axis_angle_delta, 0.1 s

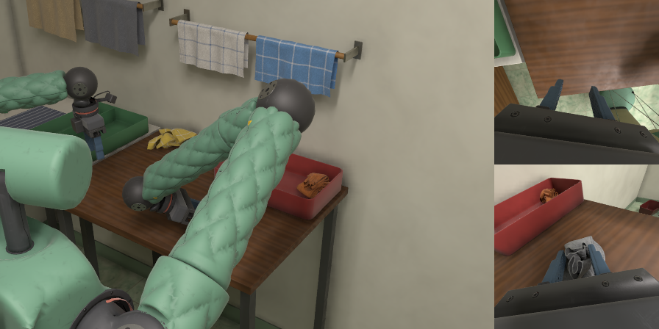R 658 77 44, 70 -54 -47, -61 -79 0, 43. L 598 439 151, 8 -3 -100, -34 -94 0, 50. Camera -357 -710 903, 73 48 -48, 56 -83 2

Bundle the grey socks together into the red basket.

right position: -0.2 0.1 0.0; rotation: 0.15 0.16 -0.98 0.1; gripper: 6.0
left position: 0.0 0.0 0.0
